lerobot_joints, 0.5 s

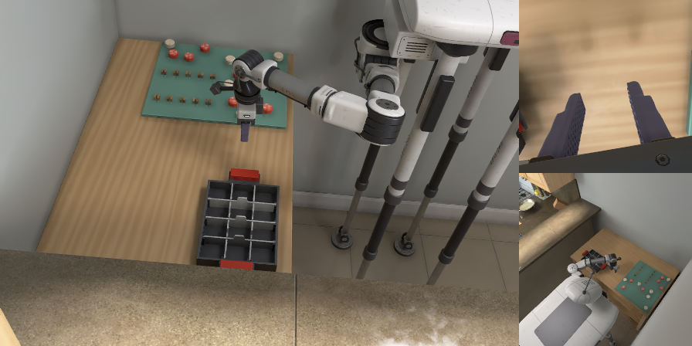R joints -87 104 85 124 75 87 -40, 599 159 82, -1 0 -100, 5 -100 0, 42. Torso joints 597. Base. Camera 602 1287 1140, -4 -68 -74, -100 -3 8
{"j1.pos": -87.3, "j2.pos": 104.4, "j3.pos": 84.9, "j4.pos": 123.7, "j5.pos": 75.0, "j6.pos": 86.7, "j7.pos": -39.7, "grip.pos": 38, "t1.pos": 597.0, "forward.pos": 0.0, "left.pos": 0.0, "turn_left.pos": 0.0}

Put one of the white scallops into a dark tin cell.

{"j1.pos": -72.6, "j2.pos": 106.4, "j3.pos": 85.7, "j4.pos": 128.0, "j5.pos": 74.1, "j6.pos": 83.4, "j7.pos": -61.4, "grip.pos": 38, "t1.pos": 596.9, "forward.pos": 0.0, "left.pos": 0.0, "turn_left.pos": 0.0}
